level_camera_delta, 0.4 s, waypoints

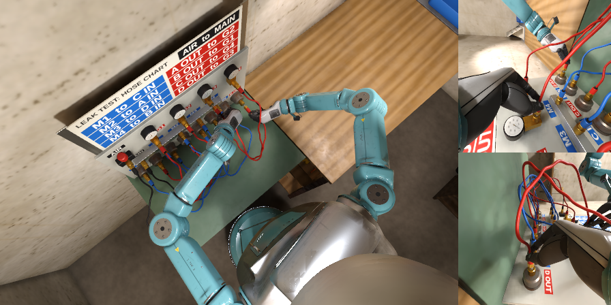R 103 1167 474, -64 66 40, -69 -26 -68, 0, tips 15 38 125, 17 55 126, 6 44 67. L -23 967 386, -45 73 52, -76 -1 -65, 0, tips 14 -35 125, 17 -53 126, 6 -44 68. Base. Camera 2104, 0 97 25, 100 0 0

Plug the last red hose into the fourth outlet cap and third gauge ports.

R494500508t501510497i501492497m500499502 L492501508t502489497i501512496m500500501 B500500500
